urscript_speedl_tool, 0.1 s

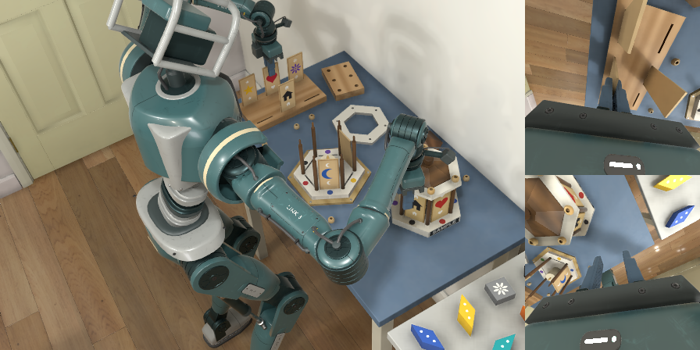R 183 1171 947, 0 100 0, 14 0 -99, 36. L -130 1302 1590, 0 100 0, 48 0 -88, 4. Base. Camera 1413, -9 74 66, 99 12 0

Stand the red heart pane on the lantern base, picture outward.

speedl(in_tool([0.000, 0.000, 0.000, 0.00, 0.00, 0.00]), a=5) # right
rq_move(171) # right
speedl(in_tool([0.009, 0.003, -0.090, 0.00, 0.00, 0.00]), a=5) # left
rq_move(255) # left
set_base([0.000, 0.000, 0.00])
